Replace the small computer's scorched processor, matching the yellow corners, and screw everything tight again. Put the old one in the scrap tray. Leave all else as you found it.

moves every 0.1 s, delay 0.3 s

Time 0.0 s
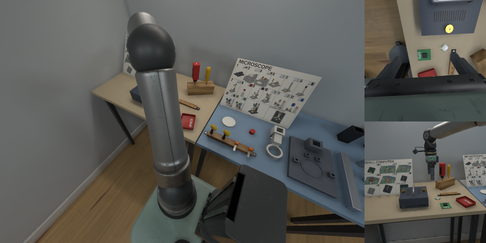C550 R456603408500600500549500587110e483528323 E439551

hold
R500498500
R500492500e500492500
R500484500e500483500
R500478500e500479500
R500475500e500479499
R500477500e500480500
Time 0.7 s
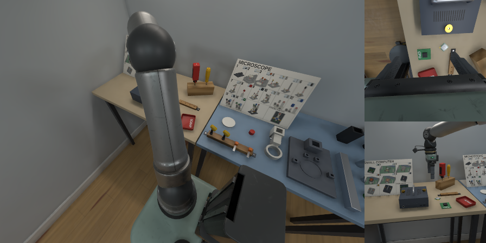C550 R456602408500600500549500587110e483529323 E439551

R500479500e500480500
R500481500e500480500
R500480500e500480500
R500481500e500480500
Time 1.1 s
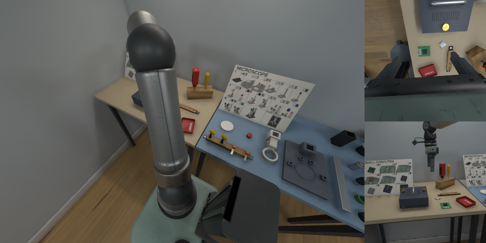C550 R456601408500600500549500587110e483529323 E439551

R500481500e500480500
R500482500e500480500
R500486500e500481501
Re500489501
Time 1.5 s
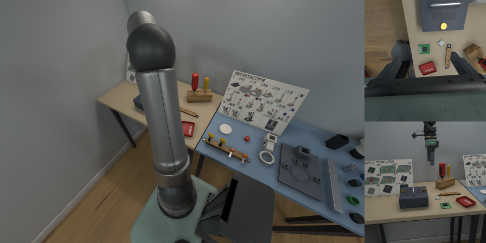C550 R456601408500600500549500587110e483528323 E439551

hold
hold
hold
hold
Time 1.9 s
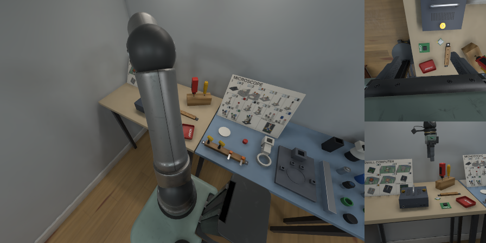C550 R456603408500600500549500587110e483528323 E439551

hold
B500500495
B500500485
B500500473
B500500463
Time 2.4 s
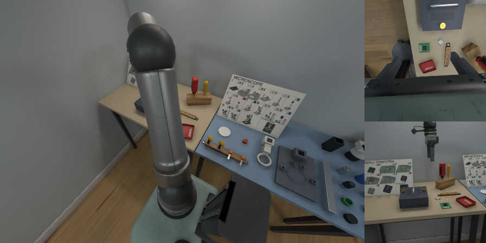C550 R456603408500600500549500587110e483528323 E439551

B500500453
B500500444
B500500436
B500500431
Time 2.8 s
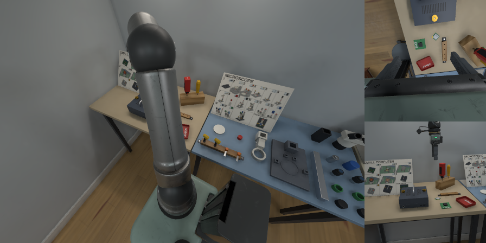C550 R456603408500600500549500587110e482528323 E439551

B500500427
B500500424
B500500423
B500500424
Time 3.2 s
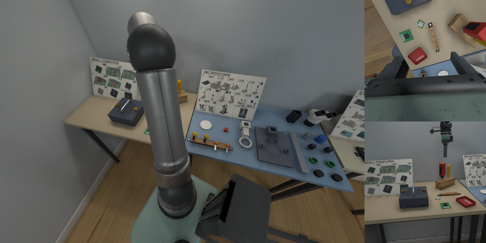C550 R456603408500600500549500587110e482528322 E439551

B500500427
B500500432
B500500438
B500500446
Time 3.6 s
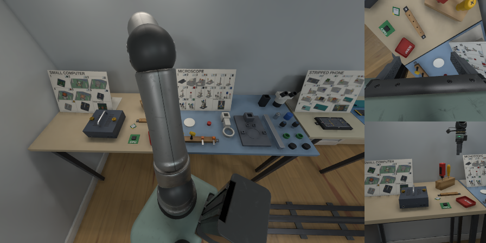C550 R456603408500600500549500587110e482528322 E439551

B500500455
B500500464
B500500475
B500500486
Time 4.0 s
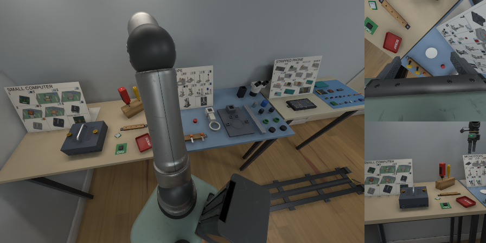C550 R456603408500600500549500587110e482528323 E439551

hold
hold
hold
hold
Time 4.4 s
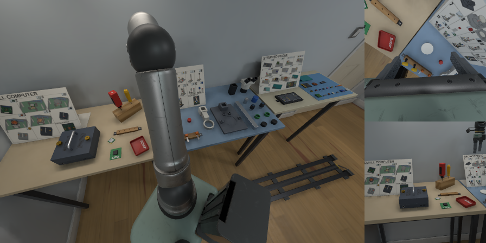C550 R456603408500600500549500587110e483528323 E439551

hold
E506499
E526498
E557495
E591492
E618490
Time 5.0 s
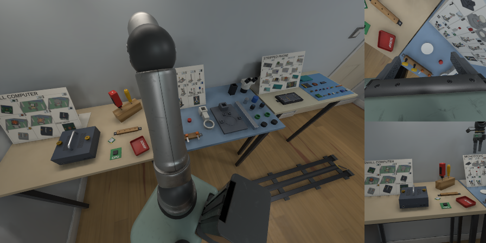C550 R457603408500600500550500587110e483528323 E439551

E633489
E634489
E621489
E595491
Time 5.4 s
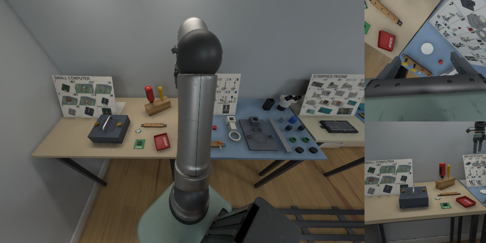C549 R516603412500600500575500566110e514529322 E458549

E560495
hold
hold
hold
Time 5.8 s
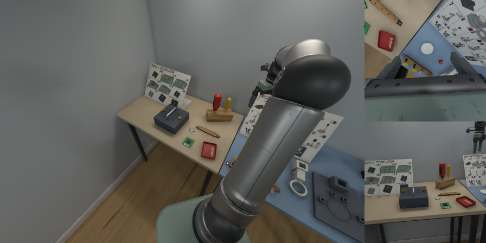C546 R606604376500600500598500518110e558529301 E489546

hold
hold
hold
R490505505500508500460
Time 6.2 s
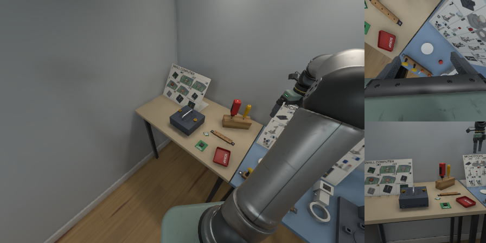C546 R621604364500600500600500507110e565530294 E495546

R478511511500518500460
R466516517500526500460
R460519521500532500467
R456521523500535500500
R454521523500536500500
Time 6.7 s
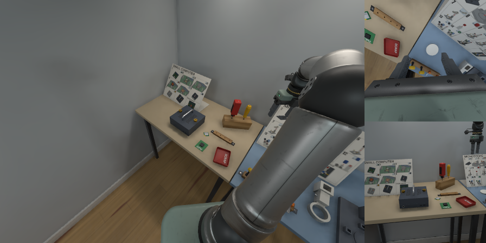C546 R614607367500600500599500489068e563529295 E495546

R455521522500537500500
R455522523500537501500
R455522523500537501500
R455521523500537500500
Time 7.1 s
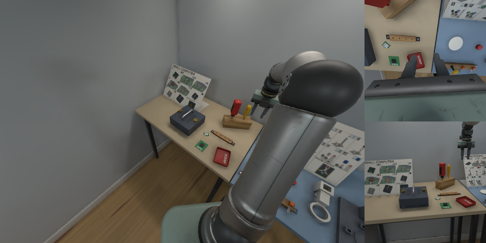C546 R595617377501600500580499440037e556529300 E495546

R455521523500536500500
R455522523500536500500
R455522523500537500500
R455521523501537500500
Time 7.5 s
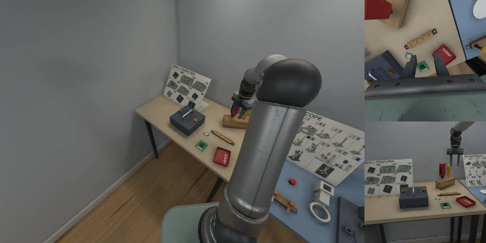C546 R575626387500600499535499406037e549532308 E495546

R455521523501536500500
R455522523500536500500
R455522523500537500500
R456522523500536500500
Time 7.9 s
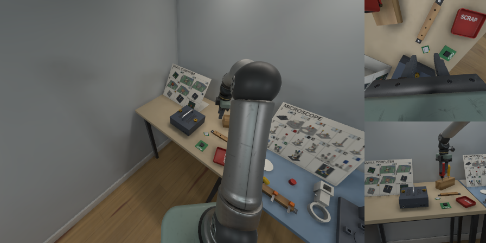C546 R555636398500600500480500402037e539537317 E495546

R458520521500534500500
R461519520501532500500
R470514515501524500500e483515511
R481509509500515500500
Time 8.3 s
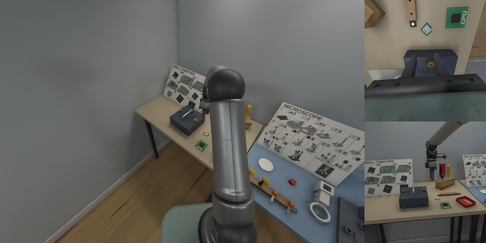C546 R535646408500600499432499427037e527545327 E495546

R492504505500508500500
hold
hold
hold
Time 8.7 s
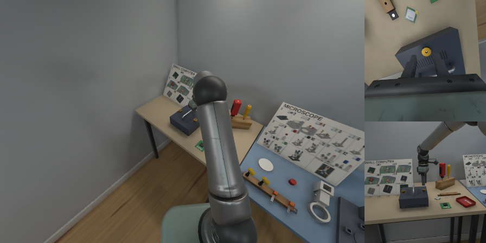C546 R524651414500600500412500453037e519552333 E495546

hold
R500508500
R500516499
R500522499
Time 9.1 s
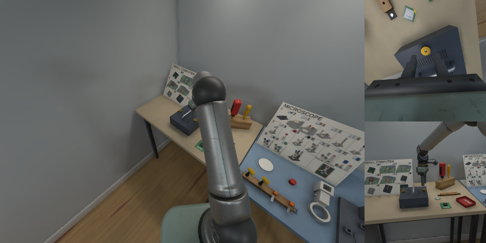C546 R523651414500600500412500453037e518553333 E495546

R500523500
R500519500
R500513500
hold
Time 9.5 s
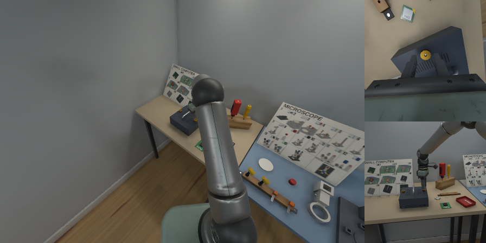C546 R523659414500600500412500453037e518555335 E495546

R500502500
R500500500
hold
R500500500500500500463
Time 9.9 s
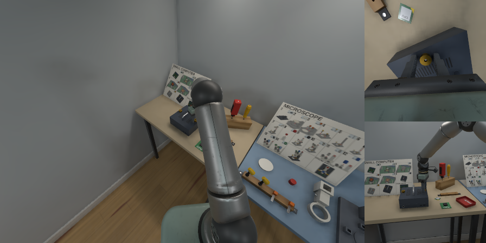C546 R523663414500600500412500453037e518558337 E495546

hold
hold
hold
hold
hold
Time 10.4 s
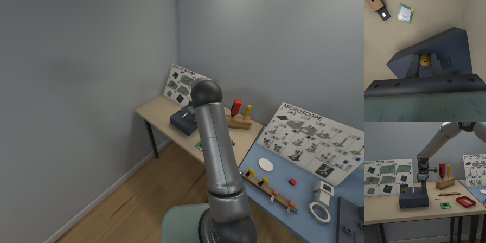C546 R523663414500600500412500453023e518557337 E495546

R500499500500485500500
R500499500500468500500
R500499500501455500500
R500499500501447500500
R500499500500443500500
R500500500500441500500
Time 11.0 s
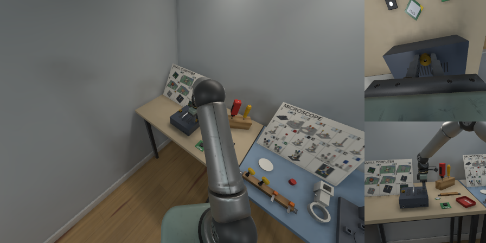C546 R523663414500600500431500427023e520557337 E495546

R500500500500442500500e522500502
R500500500500442500500
R500500500500442501500
R500500500500442501500
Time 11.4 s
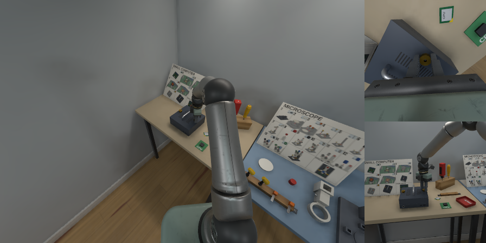C546 R523663414500600500512500401023e527556337 E495546

R500500500500442500500
R499500500500442500500
R499500500500442500500
R499500500500442500500
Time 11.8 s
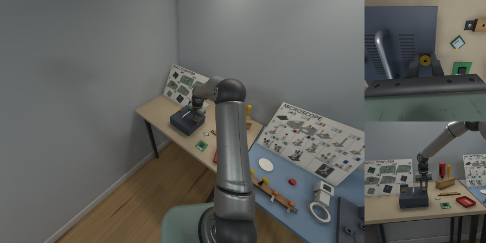C546 R523663414500600500585500447023e536557338 E495546

R499500500500442500500
R499500500500442500500e521508502
R499500499500442500500
R499500499500442501500
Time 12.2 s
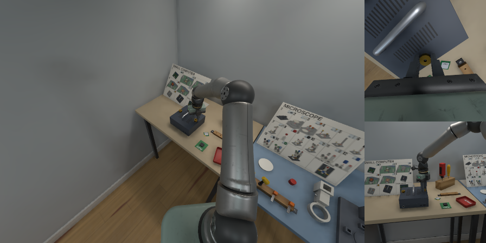C546 R523663414500600500595500533023e543559339 E495546

R499500499500442501500
R499500499500442500500
R500500499500442500500
R500500499500442500500
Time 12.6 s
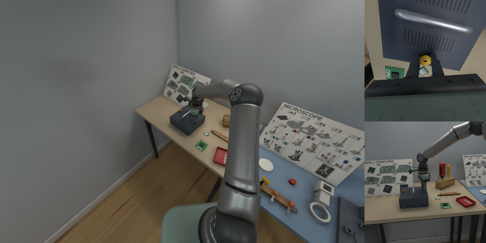C546 R523663414500600500534500594023e551562339 E495546

R500500499500442500500
R500500499500443500500e517512502
R500500499499451500500
R500500499499465500512
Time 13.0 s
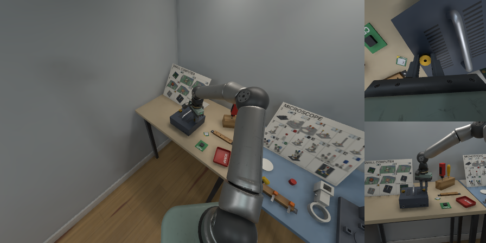C546 R523663414501600500448500586023e558565340 E495546

R500500500500494500500
R500500500500523500500
R500500500500543500500
R500500500500554500500
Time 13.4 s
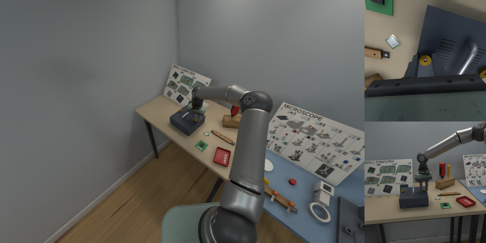C546 R523663414501600500408500540035e563570341 E495546

R500499501500558500500e487491499
R500500500499558500500
R500500500500559500500
R500500500500559500500
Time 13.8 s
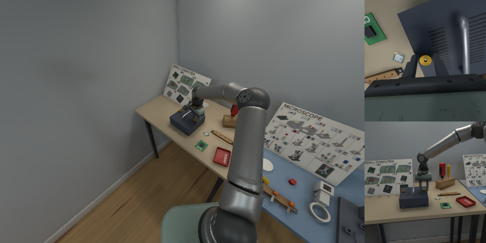C546 R523663414500600500445500583035e559566340 E495546

R500499500500558500500
R501500500500558500500
R499500500500558500500e485494499
R500500500499558500500
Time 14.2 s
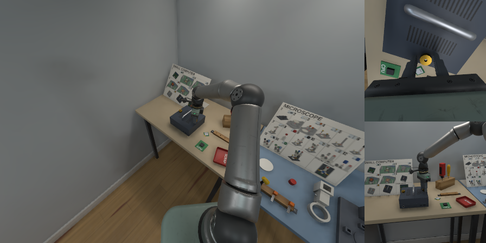C546 R523663414500600500541500591035e552562340 E495546

R500500501500558500500
R500499500500558500500
R500500500500558500500
R500500501500558500500
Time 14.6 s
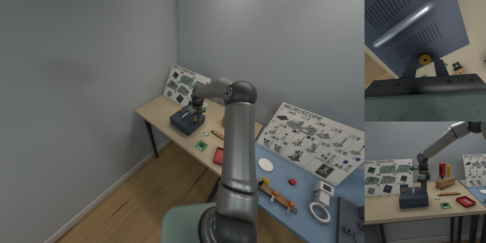C546 R523663414500600500597500525035e545559339 E495546

R499500500500558500500
R500500500500558500500e485498498
R501500500499558500500
R501500500499558500500
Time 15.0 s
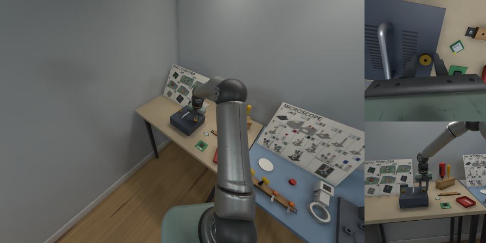C546 R523663414500600500587500450035e537557338 E495546

R499500500500557500500
R500500500500557500500
R500500500500558500500
R500500500500557500500
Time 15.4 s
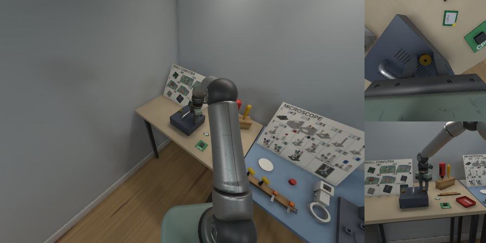C546 R523663414500600500504500400035e529556338 E495546

R500500500500548500500
R501500500500534499482
R500500500500506499500
R499500500500477500500
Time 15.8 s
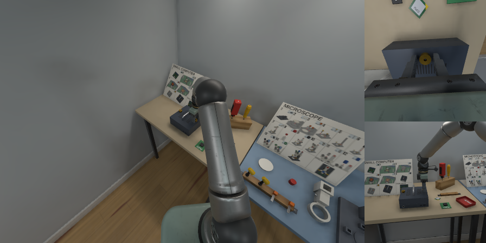C546 R523663414500600500433500425035e521557337 E495546

R500500500500457500500e518497501
R500500500500446500500
R500500500500442501492
R500500500500442501500
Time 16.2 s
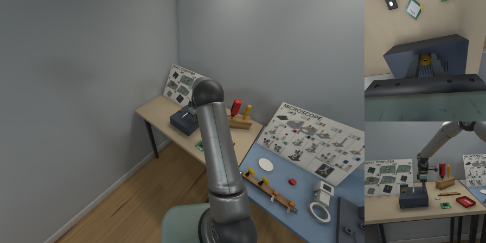C546 R523663414500600500431500428025e519557337 E495546

R500500500500442500500
R500500500500442500500
R500500500500441500500
R500500500500441500500
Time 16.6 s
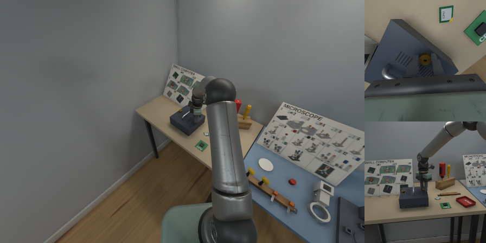C546 R523663414500600500511500401025e528556337 E495546

R500500500500442500500
R500500500500442501500e522504502
R500500500500442500500
R500500500500442500500
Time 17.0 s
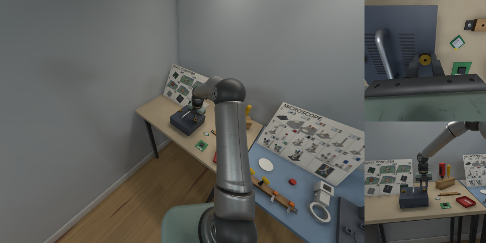C546 R523663414500600500578500438025e535557338 E495546

R499500500500442500500
R500500500500442500500
R500500500500442500500
R500500499500442500500e520509502
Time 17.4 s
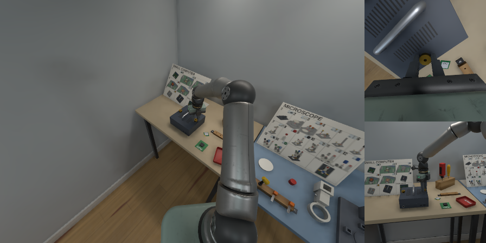C546 R523663414500600500595500532025e544558339 E495546

R499500499500442500500
R499500499500442501500
R499500499499442501500
R500500499500442500500
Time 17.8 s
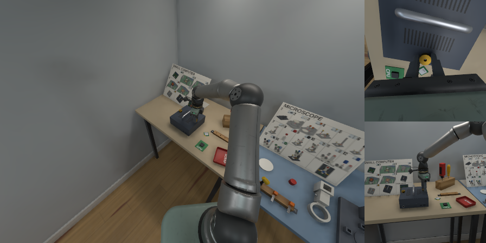C546 R523663414501600500534500594025e551561339 E495546

R500500499500442500500
R499500499500443500500
R499500499500451500500e515512502
R499500499499463501500
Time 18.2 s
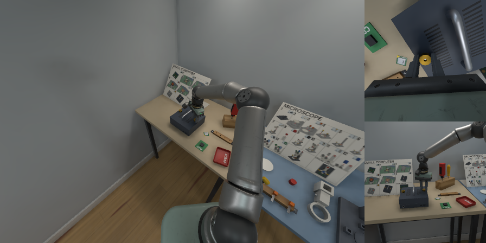C546 R523663414501600500448500586024e558565340 E495546

R500500499499480501500
R500500499500493500500
hold
hold
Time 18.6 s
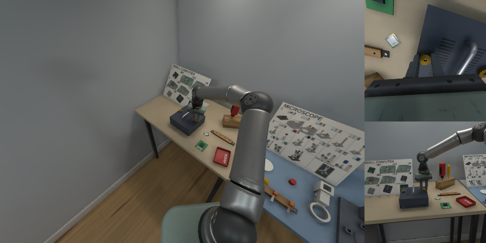C546 R523663414500600500407500536024e564570341 E495546

R499500500500516500511
R499500500500532500500
R500500500500545500500
R501501499499554500500
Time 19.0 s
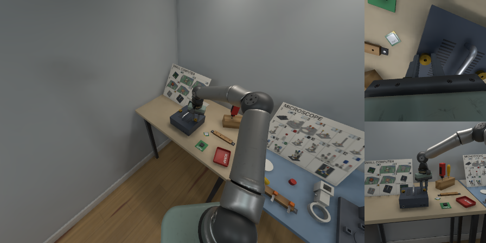C546 R523663414500600500407500536024e564570341 E495546

R500500500500558500500
R500500500500558500500
R500499500500558500500e487492499
R500500500500558500500
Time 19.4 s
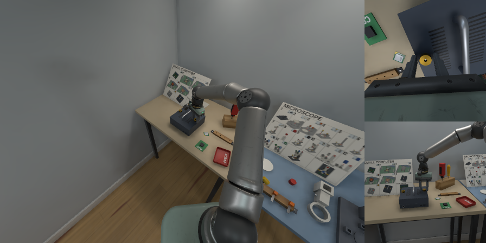C546 R523663414500600500445500583035e559567340 E495546

R500500500500558500500
R500500500499558500500
R500500501499558500500
R500500500500558500500
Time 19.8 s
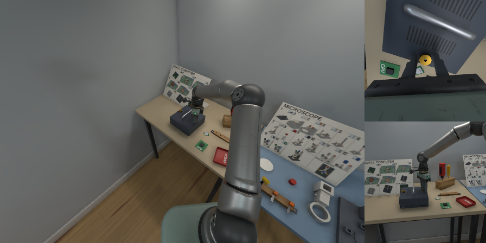C546 R523663414500600500541500591035e553562339 E495546

R500499500500558500500
R500499500500558500500e485495498
R500501500500558500500
R500500500500558500500
